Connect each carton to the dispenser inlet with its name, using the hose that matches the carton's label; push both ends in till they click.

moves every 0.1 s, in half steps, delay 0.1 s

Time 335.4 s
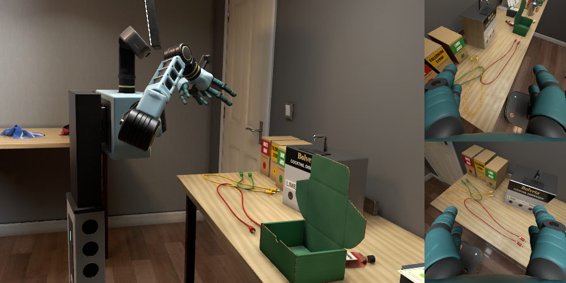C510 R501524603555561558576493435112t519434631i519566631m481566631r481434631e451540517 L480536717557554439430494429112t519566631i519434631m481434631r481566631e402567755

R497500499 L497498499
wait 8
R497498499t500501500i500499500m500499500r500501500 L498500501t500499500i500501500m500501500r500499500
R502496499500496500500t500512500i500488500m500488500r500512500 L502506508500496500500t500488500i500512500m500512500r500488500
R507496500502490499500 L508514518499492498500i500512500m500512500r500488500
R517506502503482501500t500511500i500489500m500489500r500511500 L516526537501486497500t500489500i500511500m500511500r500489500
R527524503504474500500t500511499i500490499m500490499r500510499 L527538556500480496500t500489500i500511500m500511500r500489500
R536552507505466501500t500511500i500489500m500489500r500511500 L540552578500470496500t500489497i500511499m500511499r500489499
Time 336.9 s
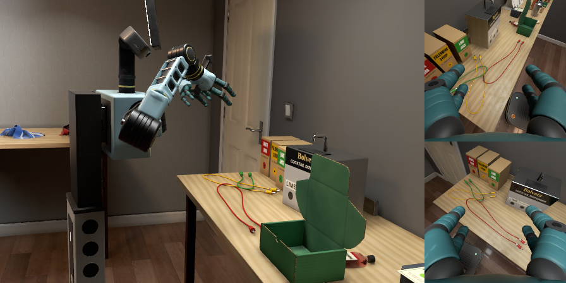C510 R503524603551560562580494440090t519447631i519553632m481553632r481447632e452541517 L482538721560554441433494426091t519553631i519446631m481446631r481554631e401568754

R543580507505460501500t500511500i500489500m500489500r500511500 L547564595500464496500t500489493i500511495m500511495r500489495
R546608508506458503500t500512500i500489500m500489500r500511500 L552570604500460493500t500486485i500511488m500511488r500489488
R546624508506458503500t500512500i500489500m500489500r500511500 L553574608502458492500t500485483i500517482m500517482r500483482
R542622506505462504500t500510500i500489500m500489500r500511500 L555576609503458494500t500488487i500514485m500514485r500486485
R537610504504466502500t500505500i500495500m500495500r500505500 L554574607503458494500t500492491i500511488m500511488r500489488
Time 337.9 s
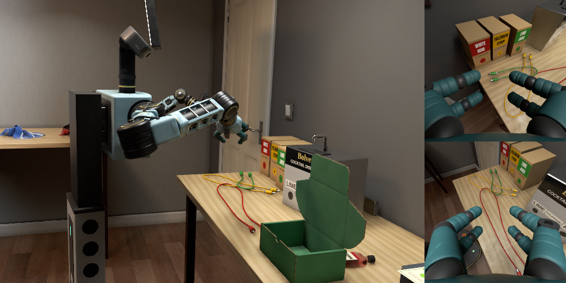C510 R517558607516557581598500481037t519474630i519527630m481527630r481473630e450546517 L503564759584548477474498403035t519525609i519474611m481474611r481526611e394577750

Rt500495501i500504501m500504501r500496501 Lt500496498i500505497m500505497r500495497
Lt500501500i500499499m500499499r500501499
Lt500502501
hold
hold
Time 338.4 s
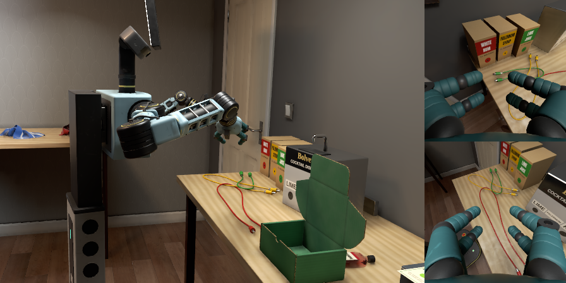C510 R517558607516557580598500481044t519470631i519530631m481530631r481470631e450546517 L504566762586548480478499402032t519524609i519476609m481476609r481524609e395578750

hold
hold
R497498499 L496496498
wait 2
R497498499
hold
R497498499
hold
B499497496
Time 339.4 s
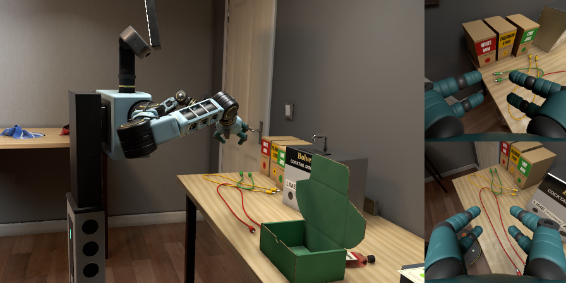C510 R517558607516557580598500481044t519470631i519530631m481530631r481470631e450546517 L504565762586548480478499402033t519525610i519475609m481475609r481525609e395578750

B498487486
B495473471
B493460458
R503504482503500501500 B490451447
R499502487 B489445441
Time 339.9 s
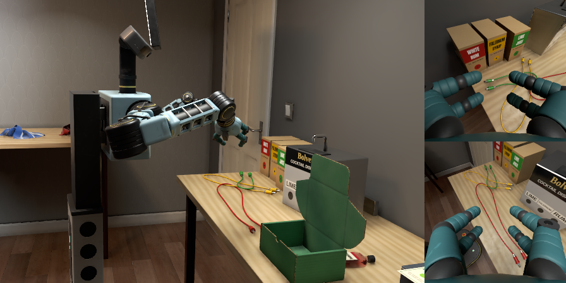C510 R517558590522558578596499473044t519470631i519530631m481530631r481470631e443546504 L516566745584547473471498404033t519525610i519475609m481475609r481525609e407578740

B488444439
B489447442
B490454450
B493464461
B496477475
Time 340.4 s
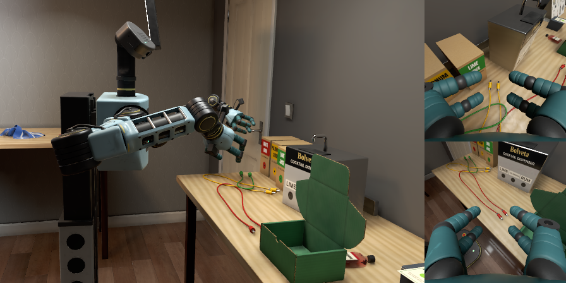C510 R512558537538557573589500454044t519470631i519530631m481530631r481470631e422546471 L544565690577548457452499412033t519525610i519475609m481475609r481525609e435578710

B498490489
hold
hold
hold
hold
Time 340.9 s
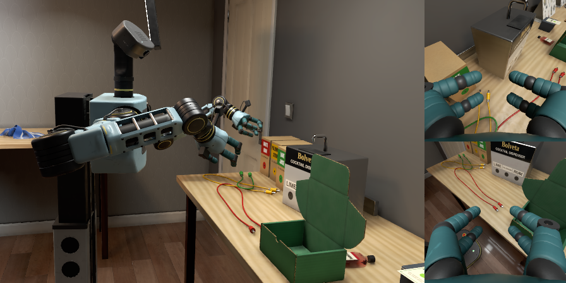C510 R510558528541557571586500450044t519470631i519530631m481530631r481470631e417546464 L548566679575548453448498415033t519525610i519475609m481475609r481525609e441578703

hold
hold
hold
hold
hold
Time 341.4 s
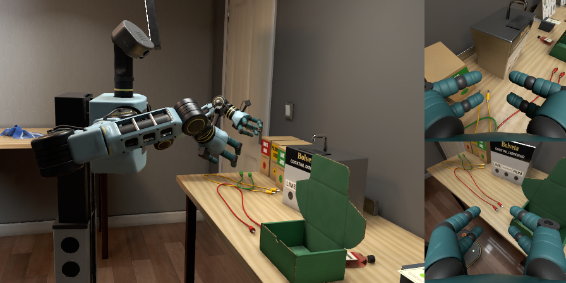C510 R510558527541557571586500450044t519470631i519530631m481530631r481470631e417546465 L548565678575548454448499415033t519525610i519475609m481475609r481525609e441578703

hold
hold
R497500499 L497500499
R497508499e502508499 L498506501e500508500
R498520501e502520499 L498520501e500520500
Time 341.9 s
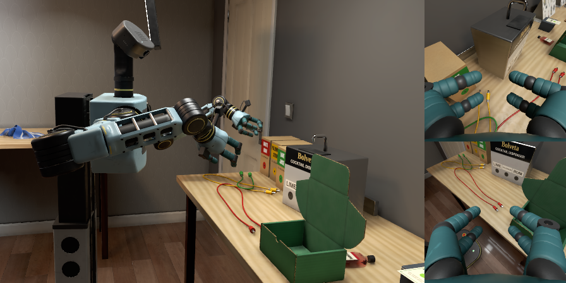C510 R510558527541557571586500450044t519470631i519530631m481530631r481470631e417546465 L548565678575548453448499415033t519525610i519475609m481475609r481525609e441578703

R498536501e502536499 L497536499e500536500
R498550501e500546500 L497552499e499550498
R497562499e498552501 L497562499e497556499
R497564499e498554501 L498562501e497558499
R497560499e498556501 L498558501e500556500
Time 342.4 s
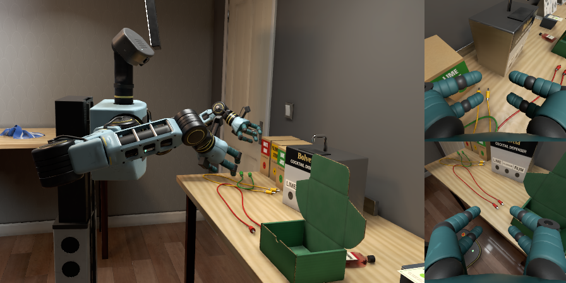C510 R510566528541557571586500450044t519470631i519530631m481530631r481470631e417553465 L548573678575548453448499415033t519525610i519475609m481475609r481525609e440585703

R497554499e500556500 L497554499e502556499
R497552499e502554499 L497552499e502556499
R497554499e502554499 L497556499e500556500
R498554501e502556499 L498554501e500556500
R498554501e502556499 L498554501e500556500
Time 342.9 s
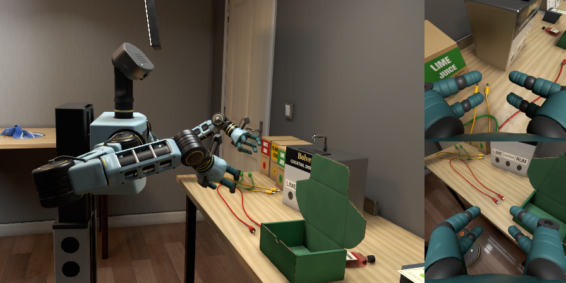C510 R510578527541557571586500450044t519470631i519530631m481530631r481470631e416564465 L548585678575548453448499415033t519525610i519475609m481475609r481525609e440597702

R498554501e502556499 L497552499e502554499
R497552499e500554500 L497552499e500554500
R497552499e502554499 L497552499e500554500
R497544499e503554498 L498544501e503552501
R497534499e506546499 L498532501e505542501
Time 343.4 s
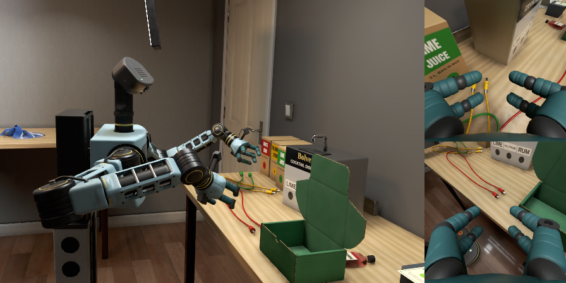C510 R510589528541557571586500450044t519470631i519530631m481530631r481470631e416576465 L548597678575548453448499415033t519525610i519475609m481475609r481525609e440608702

hold
hold
L497502499
R498500501
hold
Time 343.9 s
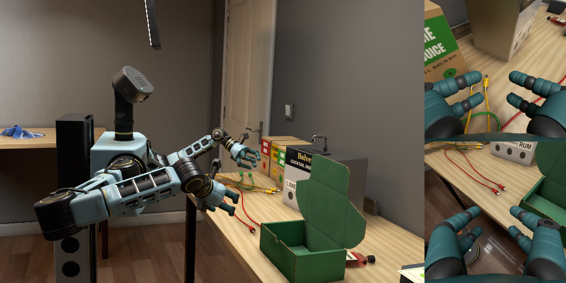C510 R510594527541557571586500450044t519470631i519530631m481530631r481470631e417582465 L548601679575548453448499415033t519525610i519475609m481475609r481525609e441614703

hold
Lm500502502r500498502
Lm500506504r500494504
Lm500506504r500494504
Lm500506504r500494504
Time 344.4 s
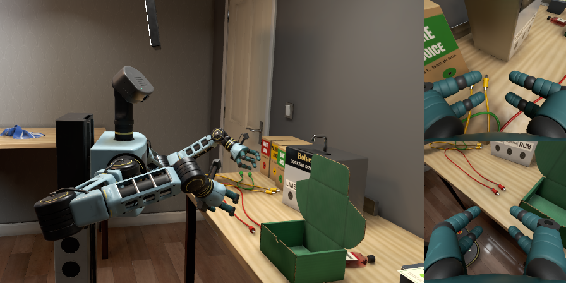C510 R510594528541557571586500450044t519470631i519530631m481530631r481470631e417582465 L548601678575548453448499415033t519525610i519475609m481478611r481522611e441614703

Lm500507504r500493504
Lm500507503r500493503
Lm500507503r500493503
Lm500507503r500493503
Lm500507503r500493503
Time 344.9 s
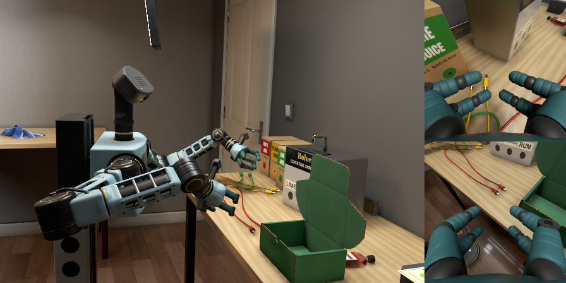C510 R510594528541557571586500450044t519470631i519530631m481530631r481470631e417582465 L548601678575548453448499415033t519525610i519475609m481487617r481513617e441614703

Lm500504503r500496503
Lm500500504r500500504
Lm500497505r500503505
Lm500496505r500504505
Lm500495505r500505505
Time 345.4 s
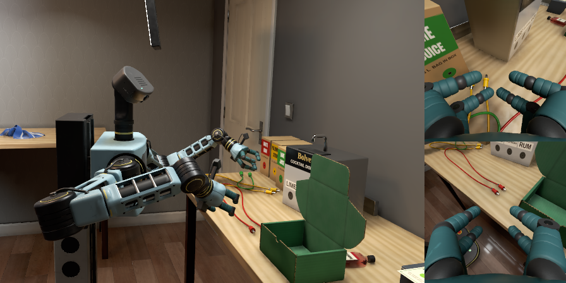C510 R510594528541557571586500450044t519470631i519530631m481530631r481470631e417582465 L548601679575548453448499415033t519525610i519475609m481490623r481510623e441614703

Lm500495504r500505504
L505504504500498500500m500495504r500505504
L517512513499492498500m500494504r500506504
L535526529501484497500m500494504r500506504
L555542544500476496500
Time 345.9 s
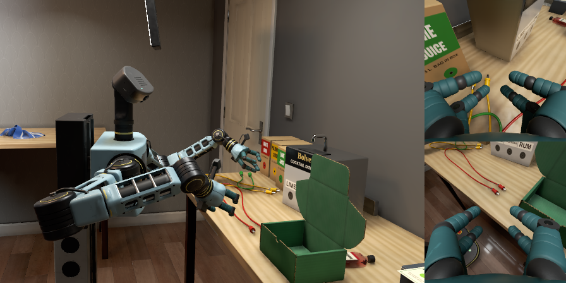C510 R510594528541557571586500450044t519470631i519530631m481530631r481470631e417582465 L550602680576547455450499414033t519525610i519475609m481482629r481518629e441614702

L561548550500472496500
L555544544500474496500
L537530532502482496500
L519516517
L507506508502494499500
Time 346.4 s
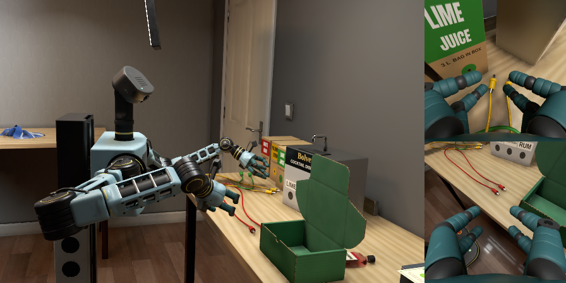C510 R510594528541557571586500450044t519470631i519530631m481530631r481470631e417582465 L561611688583545467463500407033t519525610i519475609m481479631r481521631e445616700

hold
L498500501
hold
hold
L505502497499500498500
L517508493
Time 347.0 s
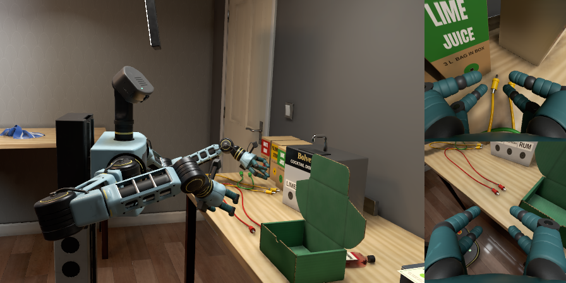C510 R510594528541557571586500450044t519470631i519530631m481530631r481470631e417582465 L561611689584545469465500406033t519525610i519475609m481479631r481521631e445616699

L534518487497498495500
L547528482498498492500
L549540481498498492500
L541554483499498494500
L526560490e514526471
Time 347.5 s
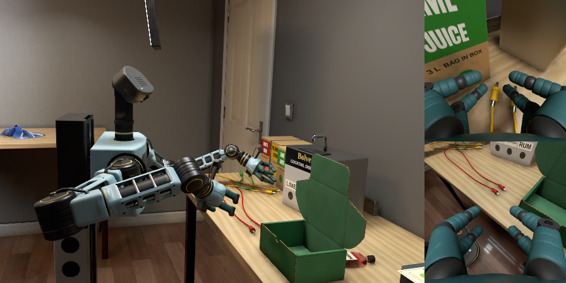C510 R510594528541557571586500450044t519470631i519530631m481530631r481470631e417582465 L569616686585542469466500406033t519525610i519475609m481479631r481521631e450618696

L513562495
L503554498
L500544500
L497530499
L498532501r500501501
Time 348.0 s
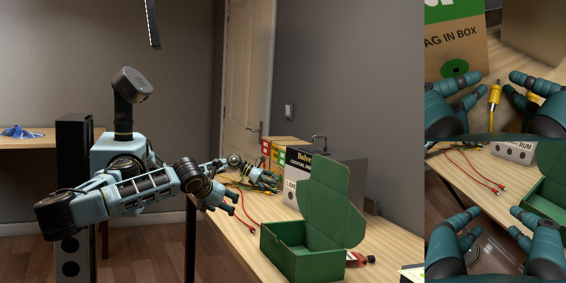C510 R509594527541557571586500450044t519470631i519530631m481530631r481470631e417582465 L572625685587540469466500406033t519525610i519475609m481479631r481520631e451622692

L498534501r500502501
Lr500504501
Lm500502500r500506501
Lm500503500r500507501
Lr500508502
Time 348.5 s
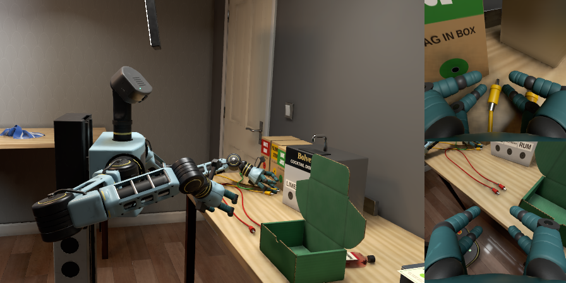C510 R509594527542557571586500450044t519470631i519530631m481530631r481470631e417582465 L572625685587539469466500406033t519525610i519475609m481478631r481520631e451622691

hold
L500534500
hold
L500530500
L500526500503502510500
L500520500505506518500
